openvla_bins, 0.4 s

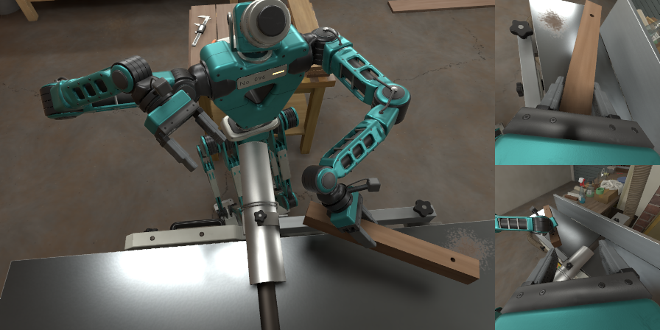R -85 -28 681, 69 72 10, -59 64 -49, 78. L 299 167 824, 67 65 36, -31 69 -66, 51. Camera 1769, -1 -54 -84

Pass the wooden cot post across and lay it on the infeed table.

145 145 140 130 99 107 212 109 104 134 134 165 171 112
